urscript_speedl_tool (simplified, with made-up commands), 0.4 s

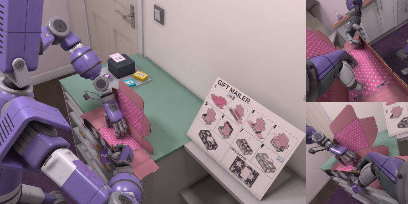R -161 977 862, -66 47 59, 67 0 74, 14, tips 15 35 122, 21 65 124, 4 63 124, -12 63 122. L -175 1001 1008, -3 100 -2, -62 0 79, 64, tips 15 -10 124, 21 -91 126, 4 -87 124, -13 -92 121. Base. Camera 1817, 0 64 77, 100 -1 0

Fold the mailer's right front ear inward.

right: speedl(in_tool([0.001, -0.001, 0.006, -0.02, 0.00, 0.01]), a=5)
right: rq_move(255)
right: set_thumb([-0.001, 0.002, 0.000])
right: set_index([0.000, -0.010, -0.003])
right: set_middle([0.000, -0.008, -0.002])
right: set_ring([0.000, -0.005, 0.000])
left: speedl(in_tool([0.000, 0.000, 0.000, 0.00, 0.00, 0.00]), a=5)
left: rq_move(61)
left: set_thumb([0.000, 0.000, 0.000])
left: set_index([0.000, 0.000, 0.000])
left: set_middle([0.000, 0.000, 0.000])
left: set_ring([0.000, 0.000, 0.000])
set_base([0.000, 0.000, 0.000])
